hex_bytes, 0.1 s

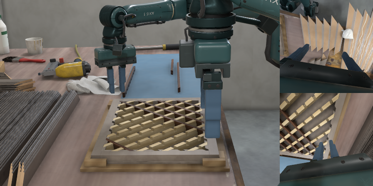R -82 396 1296, -1 100 0, -93 0 -36, 20. L 96 250 664, 0 100 1, -8 1 -100, 110. Base. Camera 516, -1 30 95, 100 4 0

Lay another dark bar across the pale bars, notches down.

6B97A88017FE803887D14800800800800800800000800800800
